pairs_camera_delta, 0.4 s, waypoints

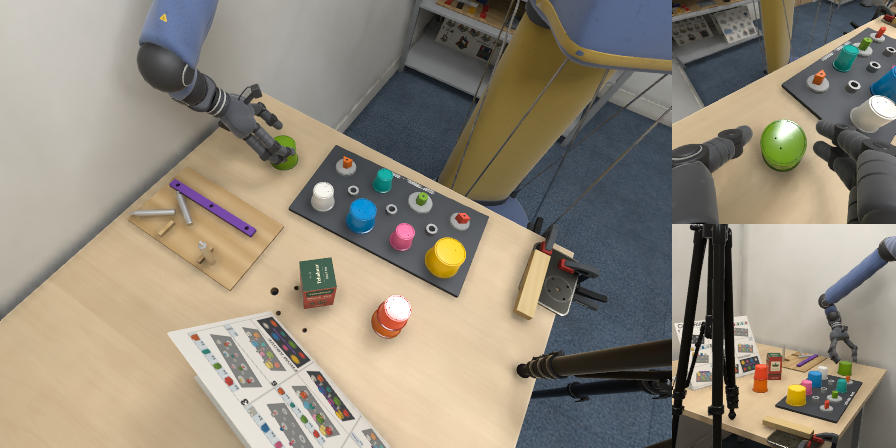R -144 -220 919, 60 22 77, 27 85 -46, 82, tips 0 -53 177, 15 51 178, -15 51 178. Base. Camera 783, 7 -49 -87

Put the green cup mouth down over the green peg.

position x=-3 y=+15 z=+25 rotation rx=-0.1 ry=-0.1 rz=+0.1 grip=-14 thumb thumb_x=+0 thumb_y=+8 thumb_z=+0 index index_x=+0 index_y=-8 index_z=+0 middle middle_x=+0 middle_y=-8 middle_z=+0
